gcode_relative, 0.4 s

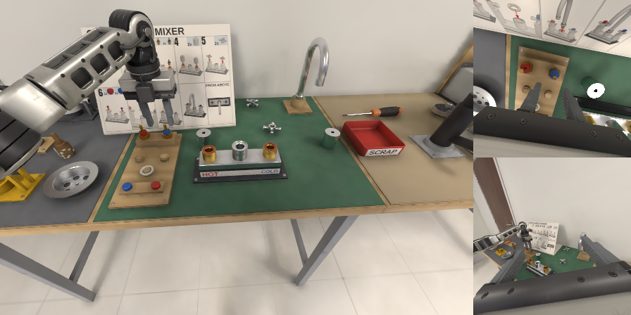R 335 -317 389, 79 62 -7, 62 -78 11, 110. L 580 191 96, 0 0 -100, 5 -100 0, 42. Base. Head -1 44. Camera 122 -1 399, 72 -1 -69, -2 -100 0

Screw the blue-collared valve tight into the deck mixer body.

T2 G91 G1 X14.8 Y0.2 Z-27.2
